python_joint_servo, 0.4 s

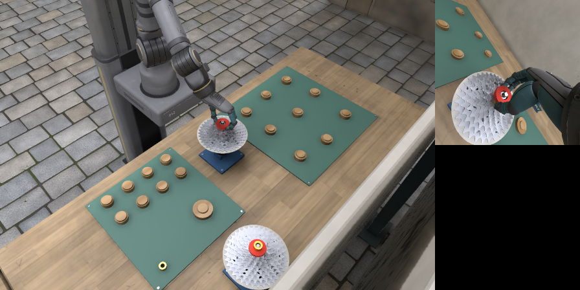R joints 17 -7 0 129 38 32 -61, 428 -38 157, 0 1 -100, 96 27 0, 33, tips 13 17 104, 21 62 105, 6 63 105. Torso joints 502. Base. Camera 915 -550 892, -45 46 -77, 70 71 1
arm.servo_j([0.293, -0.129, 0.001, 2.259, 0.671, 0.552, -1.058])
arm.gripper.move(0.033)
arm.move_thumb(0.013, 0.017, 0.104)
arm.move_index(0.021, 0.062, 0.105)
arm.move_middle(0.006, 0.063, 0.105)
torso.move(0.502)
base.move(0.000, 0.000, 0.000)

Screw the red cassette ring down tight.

arm.servo_j([0.646, -0.235, 0.526, 2.326, -0.020, 0.383, 0.224])
arm.gripper.move(0.019)
arm.move_thumb(0.014, 0.030, 0.102)
arm.move_index(0.019, 0.055, 0.104)
arm.move_middle(0.005, 0.055, 0.103)
